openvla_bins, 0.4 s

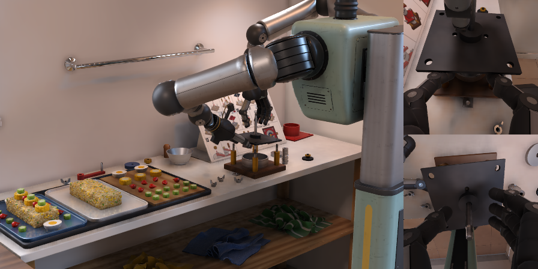R 187 -48 2378, 2 96 29, 75 -21 62, 50, tips 0 -35 145, 23 33 146, 0 33 147, -23 33 147. L 137 29 2336, 62 41 67, 64 23 -73, 44, tips 0 32 145, 23 -102 129, 0 -30 147, -23 -103 129. Base. Camera 748, 0 -97 -26

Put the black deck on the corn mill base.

154 115 191 139 125 140 101 128 128 128 128 128 128 128 128 128 128 128 128 128 128 128 128 128 128 90 128 128 128 128 128 128 128 128 128 128 128 128 128 128 128
